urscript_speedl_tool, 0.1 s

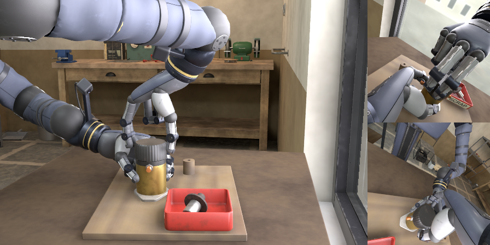R -60 188 742, 0 100 1, -86 -1 51, 67, tips 15 6 124, 24 87 126, 6 87 125, -10 40 66, -22 39 59. L -58 247 747, 42 44 -79, -88 0 -47, 44, tips 15 -13 124, 24 -71 125, 6 -72 126, -10 -43 56, -22 -42 51. Base. Camera 294, 0 20 98, 100 1 0

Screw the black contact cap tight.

speedl(in_tool([0.008, -0.006, 0.000, 0.00, 0.02, -2.10]), a=5) # right
rq_move(76) # right
set_thumb([0.000, 0.000, 0.000]) # right
set_index([0.000, 0.000, 0.000]) # right
set_middle([0.000, 0.000, 0.000]) # right
set_ring([0.000, 0.000, 0.000]) # right
set_little([0.000, 0.000, 0.000]) # right
speedl(in_tool([0.000, 0.000, 0.000, 0.00, 0.00, 0.00]), a=5) # left
rq_move(177) # left
set_thumb([0.000, 0.000, 0.000]) # left
set_index([0.000, 0.000, 0.000]) # left
set_middle([0.000, 0.000, 0.000]) # left
set_ring([0.000, 0.000, 0.000]) # left
set_little([0.000, 0.000, 0.000]) # left
set_base([0.000, 0.000, 0.00])
